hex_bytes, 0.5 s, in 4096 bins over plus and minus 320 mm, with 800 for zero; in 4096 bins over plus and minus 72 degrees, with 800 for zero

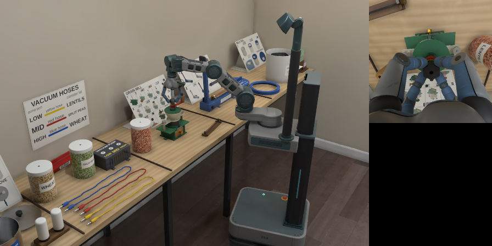R -87 1035 2385, 1 100 -1, -100 1 -4, 30, tips 0 -22 156, 24 0 157, 0 27 157, -24 0 156. Base. Camera 1280, -1 45 89, 100 1 0

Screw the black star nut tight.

7FC8018017FE801E2AE838008008008008008008008008008008008007FF800802
